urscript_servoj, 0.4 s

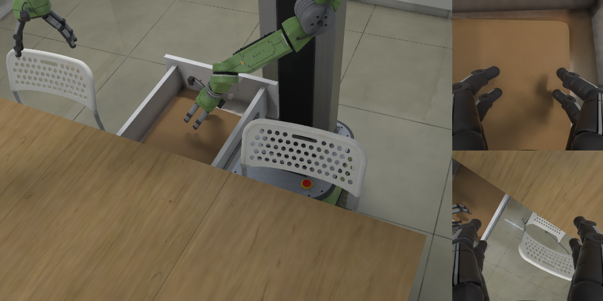R joints 36 23 64 25 134 140 148, 540 -494 1038, 12 9 -99, 57 -82 0, 126, tips 18 -74 147, 18 74 147, -18 74 147, -18 -74 147. L joints -52 1 14 53 41 -55 48, 288 -207 644, -3 -50 -87, -100 7 0, 80, tips 18 49 147, 18 -48 147, -18 -48 147, -18 48 147. Torso joints 747. Camera 1365 556 1904, -57 -36 -74, -44 89 -9
servoj([0.6368, 0.4019, 1.1246, 0.4305, 2.3432, 2.4514, 2.5774]) # right
rq_move(0) # right
set_thumb([0.018, -0.074, 0.147]) # right
set_index([0.018, 0.074, 0.147]) # right
set_middle([-0.018, 0.074, 0.147]) # right
set_ring([-0.018, -0.074, 0.147]) # right
servoj([-0.9141, 0.0258, 0.2372, 0.9167, 0.7215, -0.9641, 0.8439]) # left
rq_move(93) # left
set_thumb([0.018, 0.049, 0.147]) # left
set_index([0.018, -0.048, 0.147]) # left
set_middle([-0.018, -0.048, 0.147]) # left
set_ring([-0.018, 0.048, 0.147]) # left
set_torso([0.747])

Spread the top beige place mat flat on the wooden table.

servoj([0.6360, 0.3959, 1.1327, 0.4310, 2.3396, 2.4565, 2.5748]) # right
servoj([-0.9159, 0.0260, 0.2371, 0.9161, 0.7206, -0.9626, 0.8462]) # left
